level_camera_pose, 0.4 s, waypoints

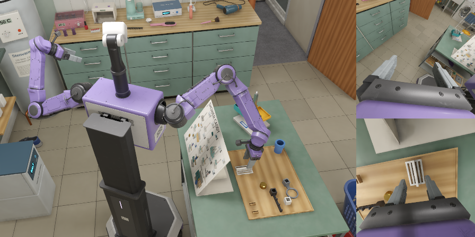R 324 1342 1020, -17 99 -2, -13 0 99, 49. L -602 1000 1518, 69 62 39, 56 -10 -82, 94. Base. Camera 1419, -2 70 71, 100 3 0
R581835505483599498487500599049 L350750629569562539556490418094 B500500500

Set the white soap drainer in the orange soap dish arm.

R581848505483599498487500599027
